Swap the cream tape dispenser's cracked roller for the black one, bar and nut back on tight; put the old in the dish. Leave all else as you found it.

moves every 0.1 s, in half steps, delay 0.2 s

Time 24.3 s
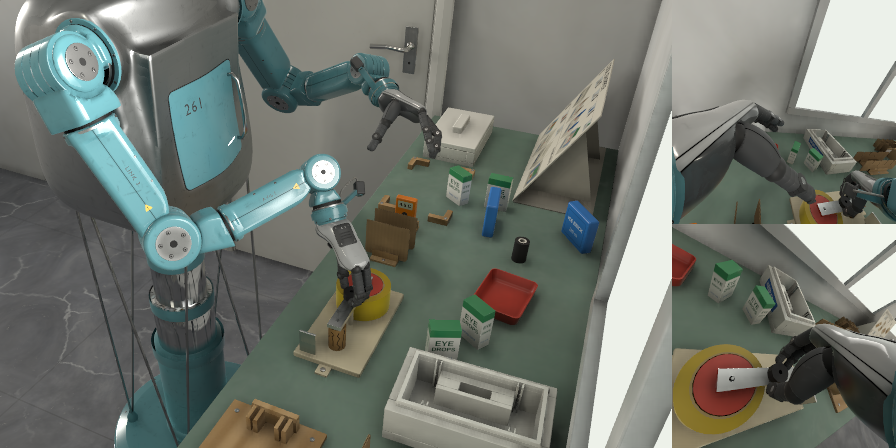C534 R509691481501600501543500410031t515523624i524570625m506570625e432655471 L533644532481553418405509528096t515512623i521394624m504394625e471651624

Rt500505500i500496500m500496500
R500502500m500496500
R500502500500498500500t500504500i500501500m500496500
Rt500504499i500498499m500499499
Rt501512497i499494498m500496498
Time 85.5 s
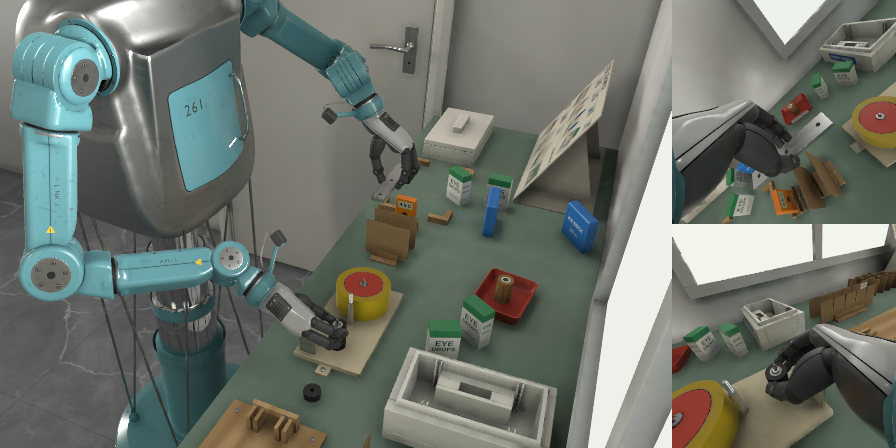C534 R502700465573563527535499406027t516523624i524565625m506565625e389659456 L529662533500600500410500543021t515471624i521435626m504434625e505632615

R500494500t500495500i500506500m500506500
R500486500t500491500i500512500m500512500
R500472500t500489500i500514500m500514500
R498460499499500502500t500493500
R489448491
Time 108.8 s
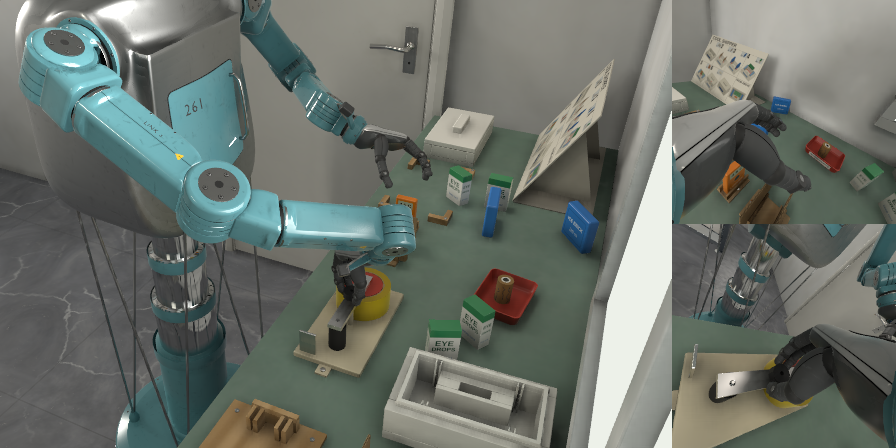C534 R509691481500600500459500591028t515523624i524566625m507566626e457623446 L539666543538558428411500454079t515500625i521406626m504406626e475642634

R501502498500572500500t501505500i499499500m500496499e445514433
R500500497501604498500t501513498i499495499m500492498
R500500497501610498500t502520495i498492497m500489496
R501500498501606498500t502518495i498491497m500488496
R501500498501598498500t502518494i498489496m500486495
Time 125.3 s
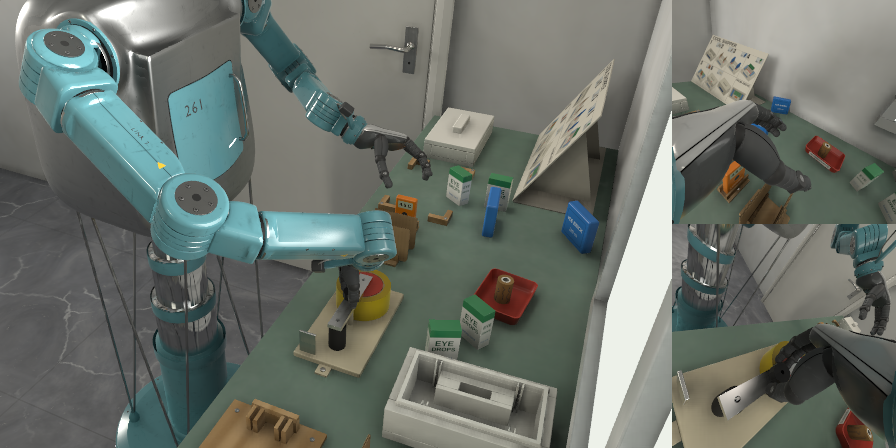C534 R509692480500600500480500598033t515522624i524571626m506571625e453622440 L539666543538558428411500454079t515500625i521406626m504406626e475642634

hold
hold
hold
Rt500502500i500496500m500498500
Rt500505500i499493500m500495500
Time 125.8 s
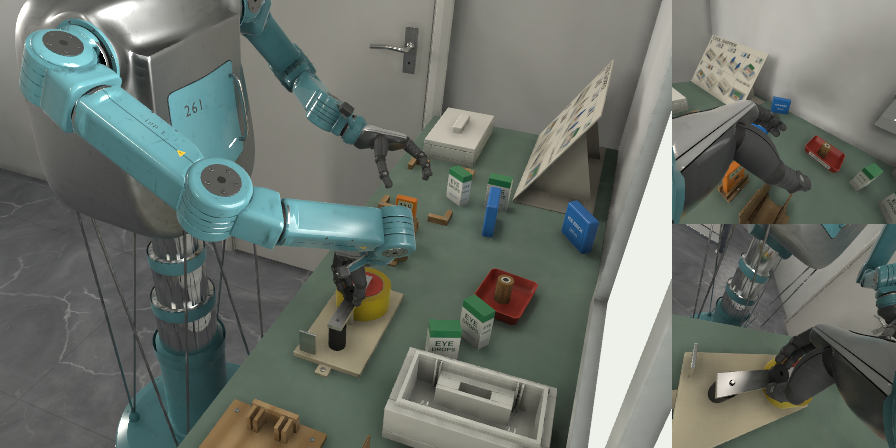C534 R509691481500600500459500591033t515522624i524571626m506571625e458621446 L539666543538558428411500454079t515500625i521406626m504406626e475642635

R498502499t500505500m500495500
R500502500500502500500t500502500i500493499m500495500
Rt500499500i500498499m500495500
R500500500500510500500t500505499i500496499m500498499
R500502497500548500500t501514497i499494498m500496498e466504451
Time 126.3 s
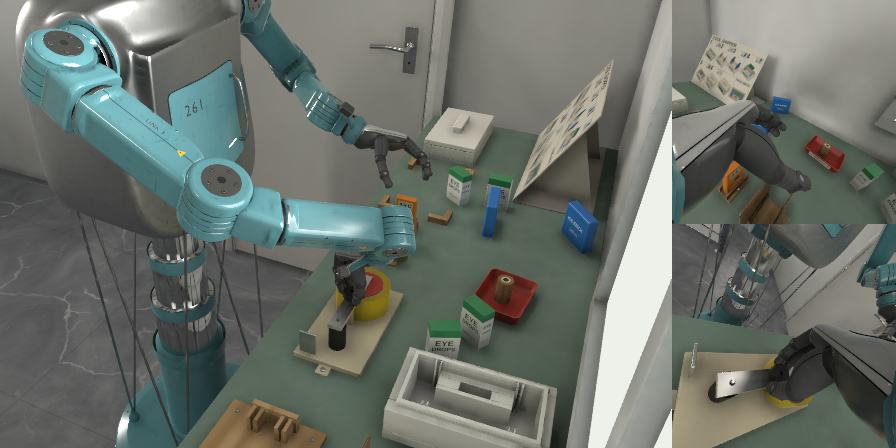C534 R509692481500600500459500591026t515525625i524565626m506566626e458621446 L539666543538558428411500454079t515500625i521406626m504406626e475642635

R500502497498590499500t502522494i498490497m500493496
R498500499500604500500t503522493i498489496m500491496
R498500499501602498500i498488496m500490496
R500502500501596498500t504520494
R498500499501586498500
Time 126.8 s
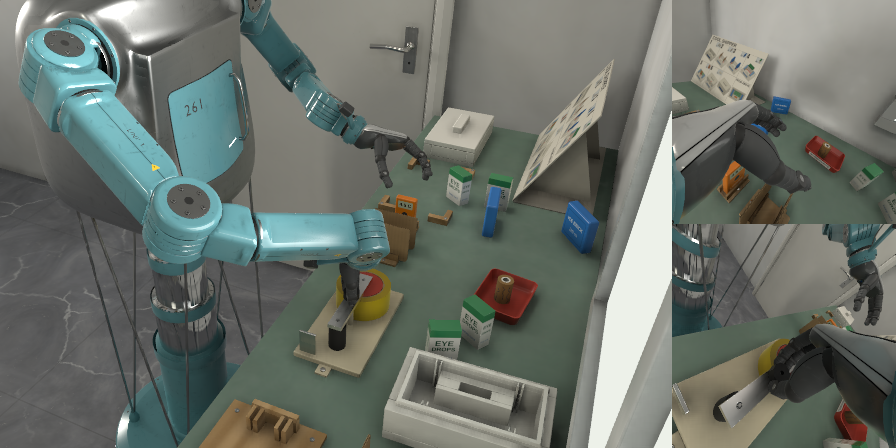C534 R509692481500600499511501599022t514527624i524564625m506566625e447623433 L539666543538558428411500454079t515500625i521406626m504406626e475642635

R497500500503580500500
R497502500501580498500
R497500500500582500500
R497500500500586500500
R499500502498596499500
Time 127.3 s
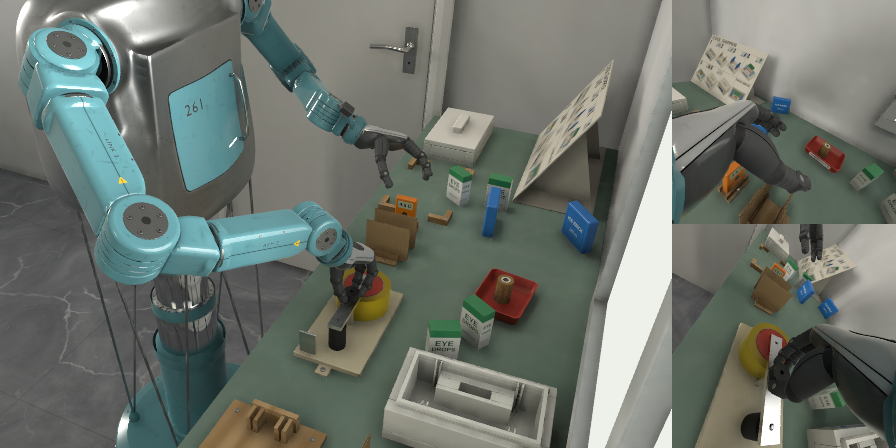C534 R509692481500600500579501562022t514528624i525564625m507566625e435624424 L539666543538558428411500454079t515500625i521406626m504406626e475642635

R499500502498610499500
R500500500500620497500
R498500499500622497500
R498500499498624499500e537548610
R500500500497624500500
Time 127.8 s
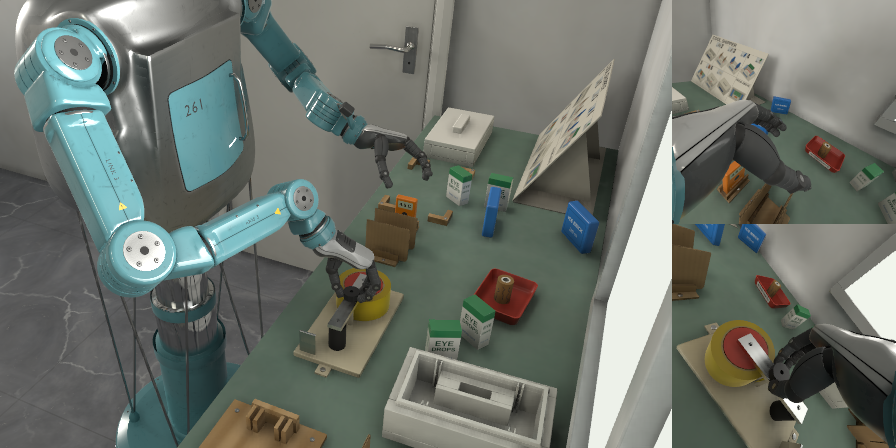C534 R509692481500600501593500464022t515528624i525564625m507566625e432644442 L539666543538558428411500454079t515500625i521406626m504406626e475642634

R497500500497592500500
R497500500497542500500
R497500500t504520494i497487496m499490496
R497500500499502502500
hold
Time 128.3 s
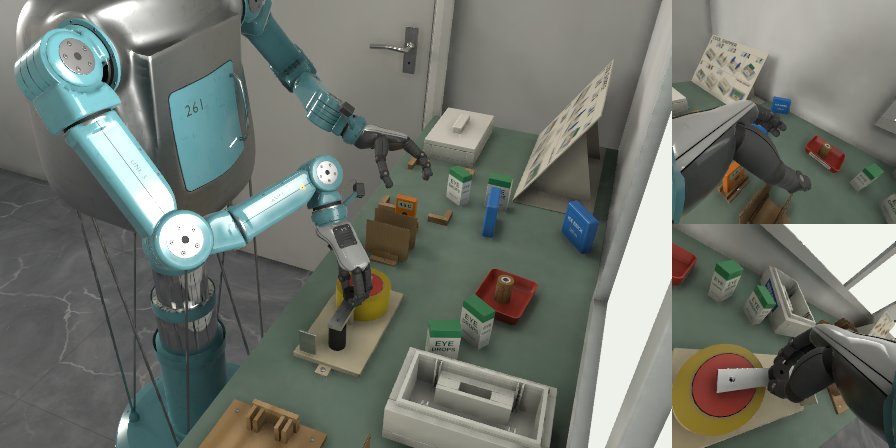C534 R509692481501600500544499410022t515527624i525564625m507565625e439649460 L539666543538558428411500454079t515500625i521406626m504406626e475642634

Rt502519495i498487497m499491497
Rt501509498i499494499m500496499
Rt499500500i500500499m501500500
R499500502500498500500t500499500i500501500m501501500
Rt500498500i500501500m500502500
R500500500500468500500t500498500i500502500m500502500
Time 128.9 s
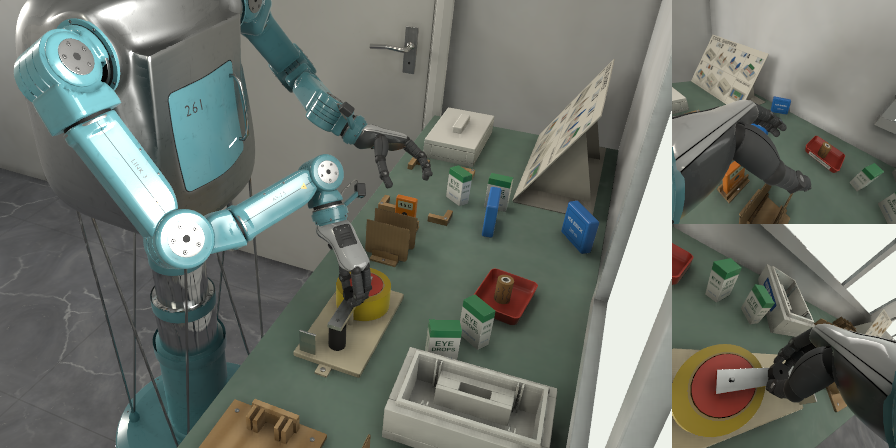C534 R509692481500600499544499410025t517526624i525566626m507566626e439649460 L539666543538558428411500454079t515500625i521406626m504406626e475642635

R500500500500422500500t500497499i499503499m500503499e472486422
R500500500502392501500t500497500m500503499
R498500499502382501500i500503500
R500500500502378501500t499499500i500502500e469444396
R500500500502378501500t499500500
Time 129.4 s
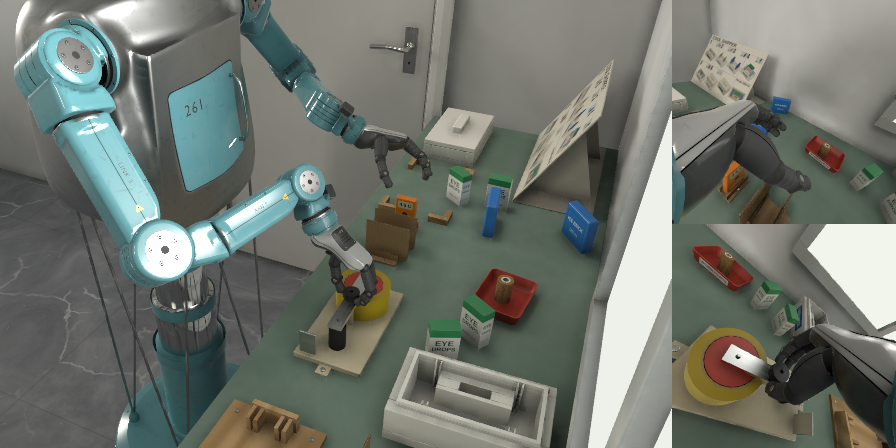C534 R509692481500600499586500449032t517523624i524570625m507570625e434646447 L539666543538558428411500454079t515500625i521406626m504406626e475642635

R500498500502388501500m500501501
R501498498503402500500t499500500
R501498498503410500500
R503498497503418500500
R504498495502424501500
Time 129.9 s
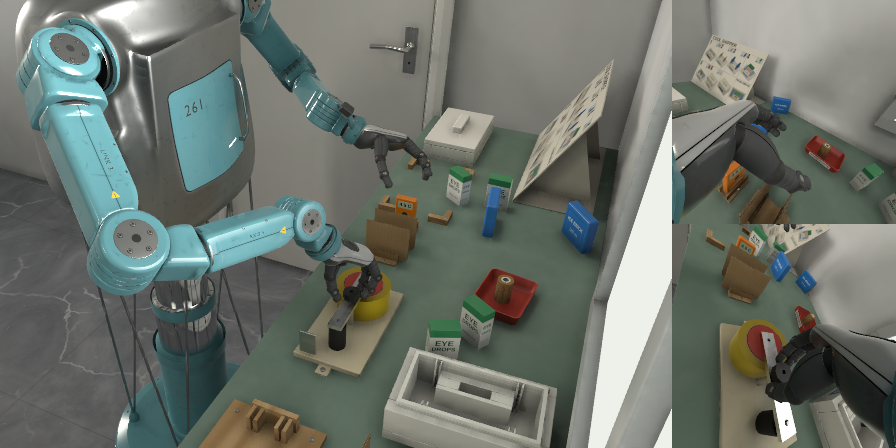C534 R508692481500600499584501554034t516522624i524571625m507571626e433627425 L539666543538558428411500454079t515500625i521406626m504406626e475642635

R504498498502424501500
R503498500502418501500
R502498501502410501500
R502498501502402501500
R502500501500392500500
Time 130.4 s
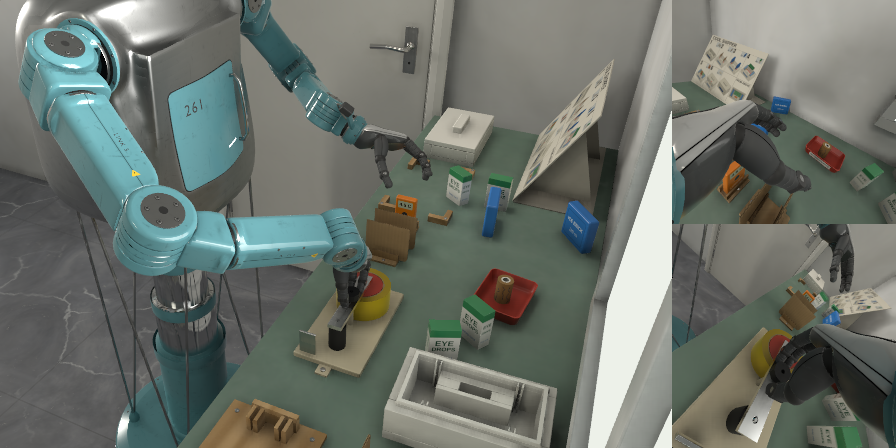C534 R509692480499600499534501594034t515522624i524571625m507571626e441622427 L539666543538558428411500454079t515500625i521406626m504406626e475642634

R500498503500396500500
R500496503500434500500
hold
hold
hold
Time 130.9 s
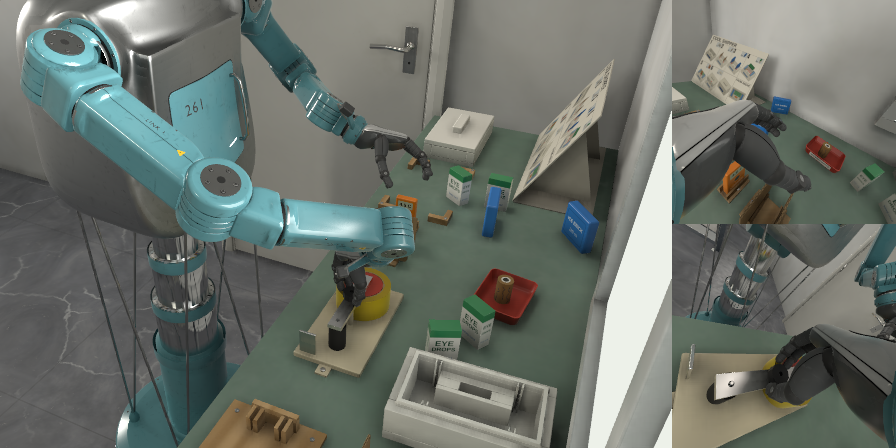C534 R509692481500600501459499591034t515522624i524571625m507571626e457621445 L539666543538558428411500454079t515500625i521406626m504406626e475642634

hold
Rm500499500
Rt500504500i500496500m500494500
hold
Rt500504500i500496500m500494499
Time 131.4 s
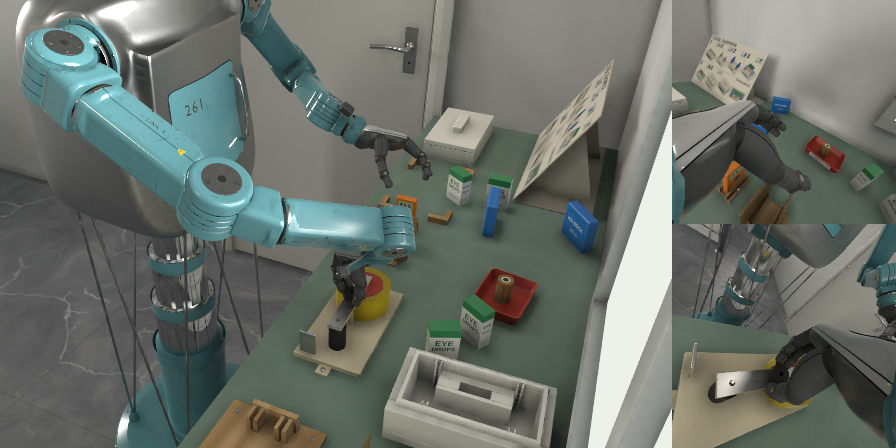C534 R509692481500600500459500591034t515522624i524571625m506571626e458621446 L539666543538558428411500454079t515500625i521406626m504406626e475642635

Rt500499500i500495500m500494499
Rm500499500
R500500500500510500500i500495500
R501502498500550500500i500495500e467502450
R501502498500590500500t500504500i499498500m500497499
R500500497500604500500t501512497i498495498m500493497
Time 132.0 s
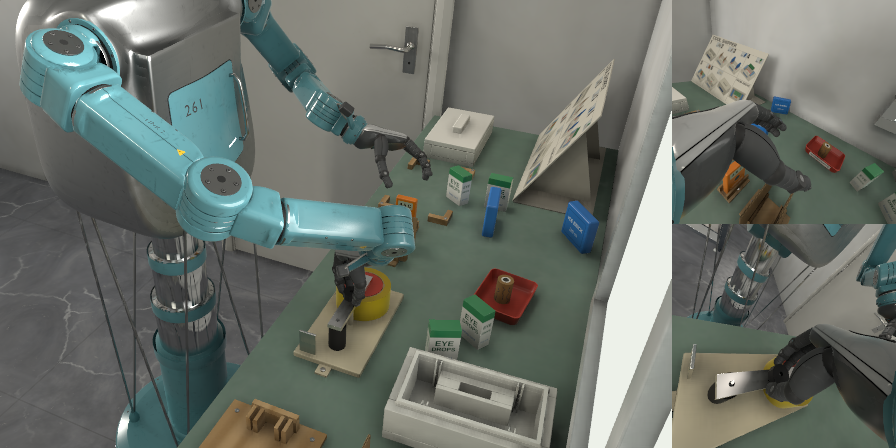C534 R509692481500600500461500592027t515523624i524564625m507566626e457621445 L539666543538558428411500454079t515500625i521406626m504406626e475642635

R500500497501602498500t501520495i498492497m499489496
R500502497500594497500t502520494i498490496m499488495e445490444
R500500497501584498500t501518495e459492462
R500500497501576498500
R500500497501574498500
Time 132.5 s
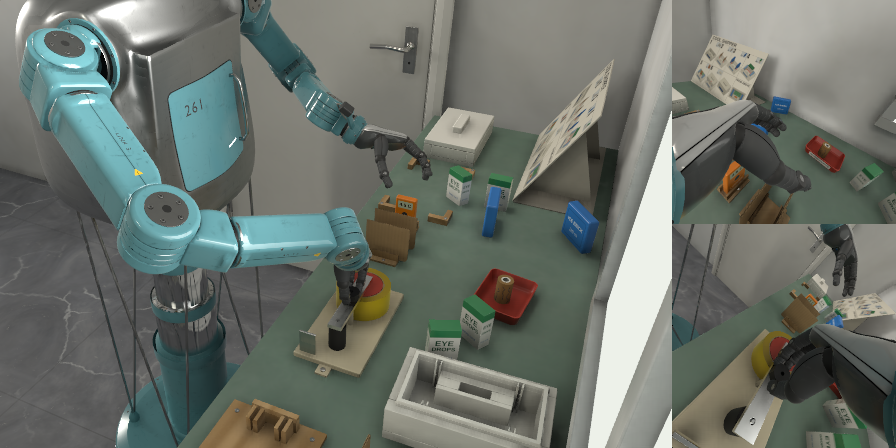C534 R509692481500600499544501590022t516527624i524563625m506565625e441621427 L539666543538558427411500454079t515500625i521406626m504406626e475642635

R498500499500578500500
R498500499500584500500
R500500497498592499500
R500500497498604499500
R498500496498616499500
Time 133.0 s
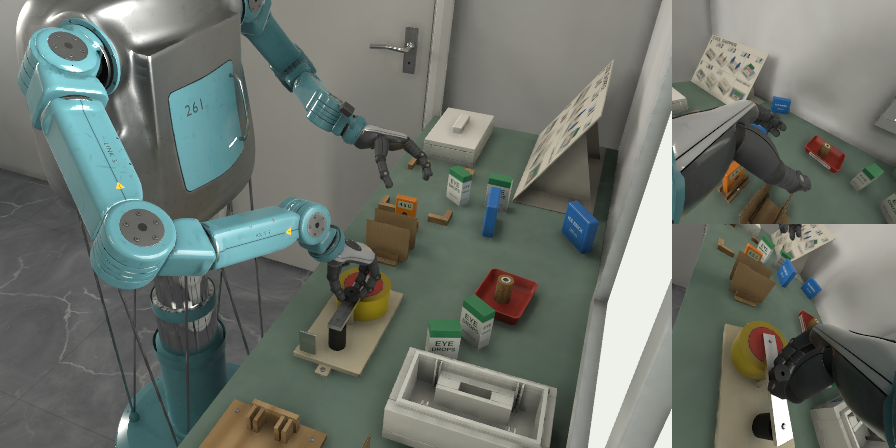C534 R509692481499600500592501539022t515527624i524563625m506566625e433628425 L539666543538558428411500454079t515500625i521406626m504406626e475642635

R498500496498622499500
R497500497498624499500
R497500497497624500500e543538612
R496500499497606500500
R494500500497560500500
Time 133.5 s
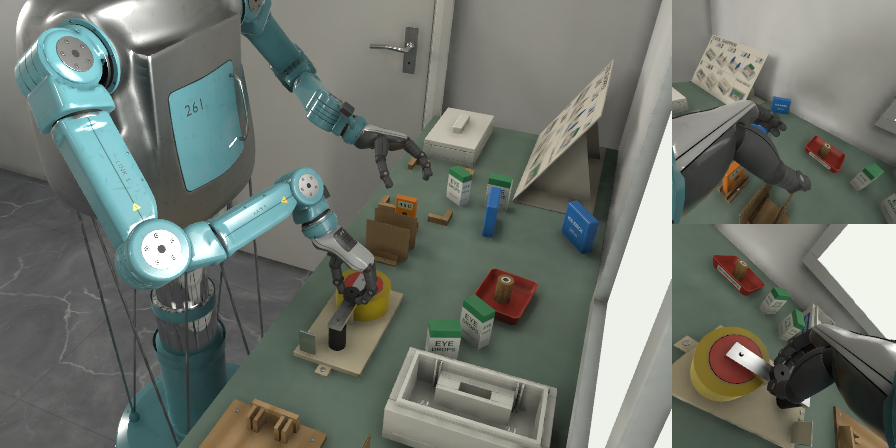C534 R509692481500600501580500441022t516527624i524563625m506566625e434645446 L539666543538558428411500454079t515500625i521406626m504406626e475642634

hold
hold
hold
R500500500500500500500
hold
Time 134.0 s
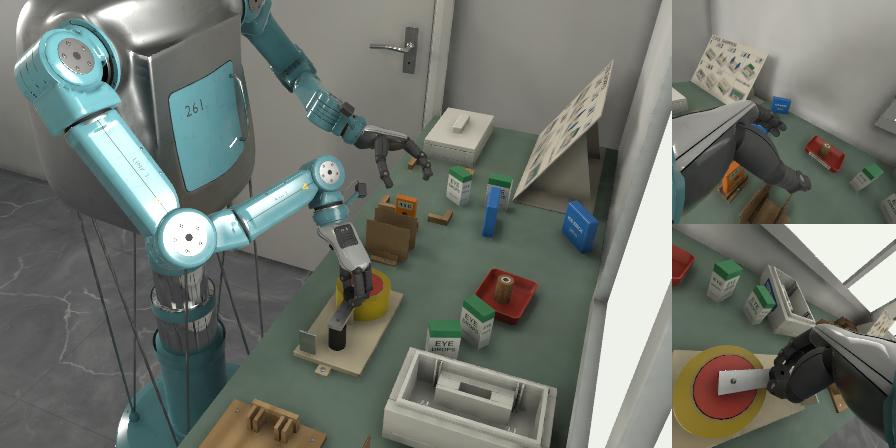C534 R509692481501600500543500410022t516527624i524564625m506565625e440648459 L539666543538558428411500454079t515500625i521406626m504406626e475642635

hold
hold
R500500500t499517495
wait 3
R497500500t500514496i499493498m500490496
R494500500499500502500t500505499i500497500m500496499
R494500500499498502500t500499500i500501500m500501500
R494500500499490502500m500501500
R496500499500450500500t499498500i499501500m500501500
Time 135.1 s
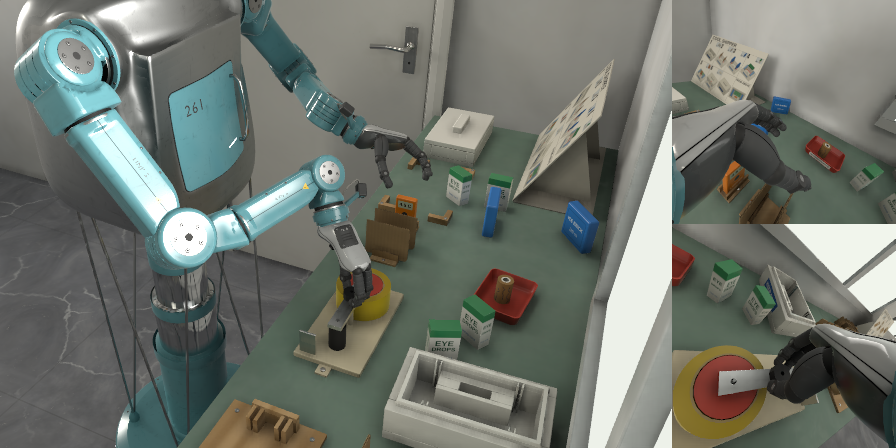C534 R509692481500600500543500410023t516526624i525564625m506566626e440648459 L539666543538558428411500454079t515500625i521406626m504406626e475642635

R498500499500408500500t499498500i499501500m500502500
R498500499500384500500t499497500i500502500m500503500e460466391
R499500502502378501500t500498500i500502499
R499500502502378501500
R499498502502380501500t500501500e490430417
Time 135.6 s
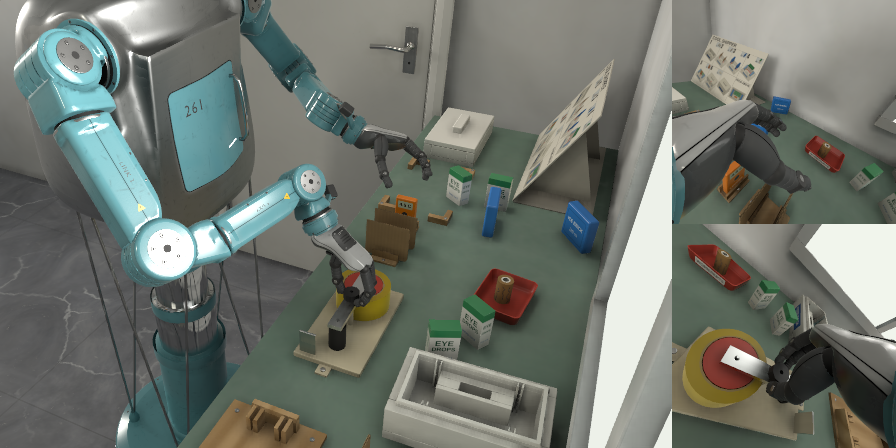C534 R509692480500600499590499457030t515523624i524568626m506569626e432642438 L539666543538558428411500454079t515500625i521406626m504406626e475642635

R498498499502392501500t500501500
R500498497503406500500i500501500m500501499
R501498498503414500500
R501498498502420501500m500501500
R504498498502426501500t500499500i500501500
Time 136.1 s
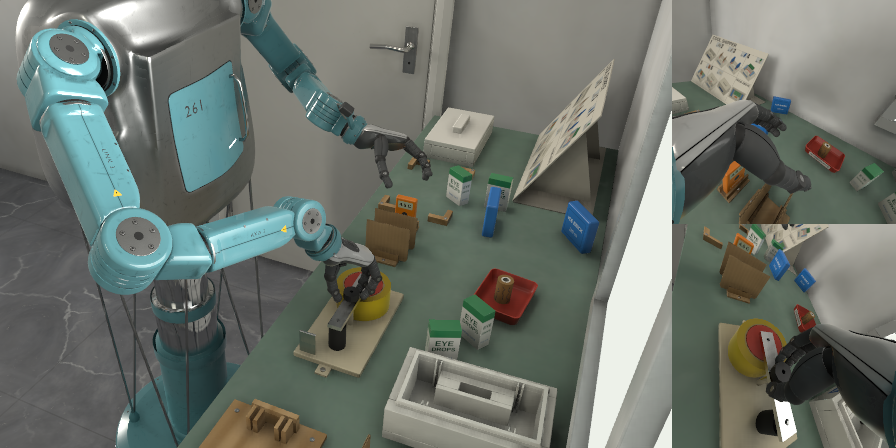C534 R508692481500600499585501552031t515524624i524569625m506571625e435625424 L539666543538558428411500454079t515500625i521406626m504406626e475642635

R504498498502426501500
R503498500502418501500i500501501
R502498501502408501500
R500500503502398501500
R500500503500388500500
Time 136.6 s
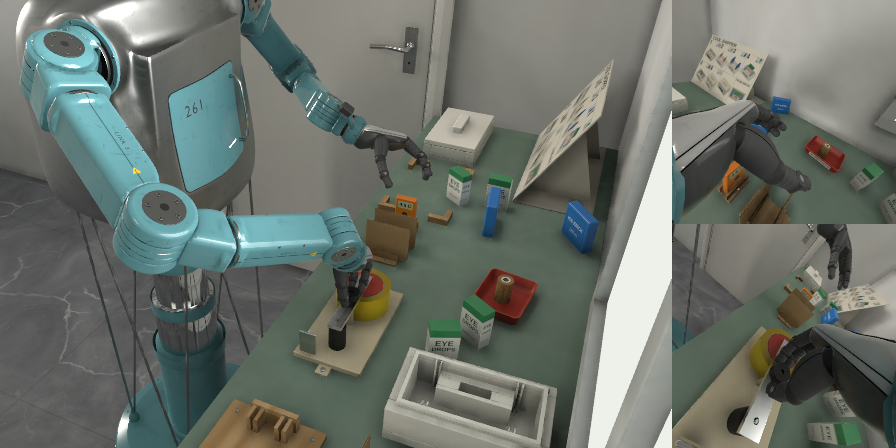C534 R509692480499600499537501593033t515523624i524570625m506572626e443621427 L539666543538558428411500454079t515500625i521406626m504406626e475642635

R499498502500404500500
R500496500500448500500
hold
hold
R500502500
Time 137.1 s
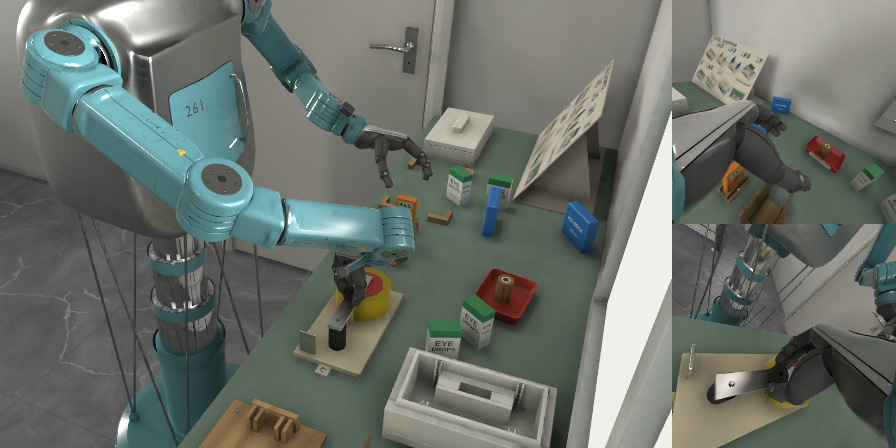C534 R509692481500600501458499591033t515523624i524571626m506572626e458621446 L539666543538558428411500454079t515500625i521406626m504406626e475642635

hold
Rt500501501i500497500m500497500
Rt500504501i500494500m500494500
Ri500494500
R500500500500502500500t500501500i500494500m500494500
